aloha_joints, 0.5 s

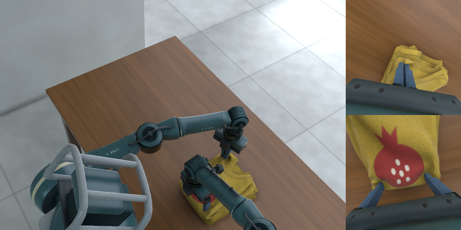R joints 109 19 -105 106 100 -77 90, 408 -24 864, 9 -1 -100, -10 -99 0, 104. L joints 98 -11 -105 20 -70 96 40, 598 17 889, -8 1 -100, 17 -99 -2, 2. Torso joints 266. Base. Camera -134 -429 2132, 45 44 -78, 74 -67 4
[1.713, -0.192, -1.825, 0.351, -1.222, 1.684, 0.703, 0.02, 1.900, 0.329, -1.835, 1.850, 1.741, -1.346, 1.573, 0.94, 0.266, 0.000, 0.000, 0.000]

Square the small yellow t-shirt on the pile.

[1.673, -0.329, -1.851, 0.060, -1.226, 1.729, 0.551, 0.02, 1.897, 0.327, -1.838, 1.848, 1.740, -1.346, 1.572, 0.94, 0.267, 0.000, 0.000, 0.000]
